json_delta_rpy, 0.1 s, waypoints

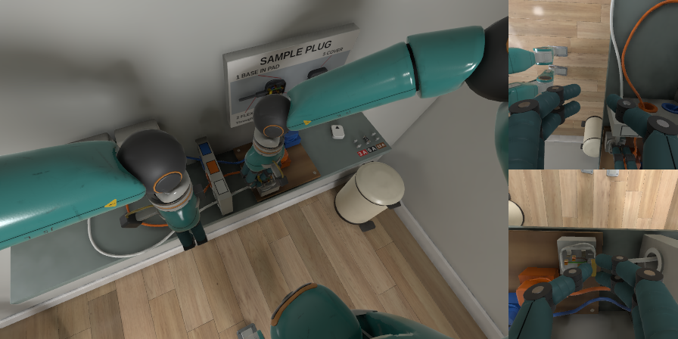R 460 -45 75, 1 3 -100, -14 99 3, 2, tips 0 -10 145, 12 11 146, -12 9 146. L 377 138 153, -1 0 -100, 100 5 -1, 30, tips 0 24 146, 12 -23 146, -12 -23 146. Base. Camera 212 94 633, 43 -21 -88, -35 -93 5

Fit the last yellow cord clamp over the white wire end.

{"right": {"position": {"x": -0.3, "y": -0.5, "z": -0.1}, "grip": 0.00, "thumb": {"thumb_x": 0.0, "thumb_y": 3.2, "thumb_z": -1.2}, "index": {"index_x": 0.0, "index_y": -2.6, "index_z": -0.8}, "middle": {"middle_x": 0.0, "middle_y": -2.0, "middle_z": -0.7}}, "left": {"position": {"x": -0.2, "y": 0.0, "z": -0.1}, "rotation": {"roll": 0.1, "pitch": 0.2, "yaw": 0.0}, "thumb": {"thumb_x": 0.0, "thumb_y": 0.1, "thumb_z": 0.0}, "index": {"index_x": 0.0, "index_y": -0.3, "index_z": 0.3}, "middle": {"middle_x": 0.0, "middle_y": 0.1, "middle_z": 0.4}}, "base": {"forward": -0.1, "left": -0.1, "turn_left": 0.0}}
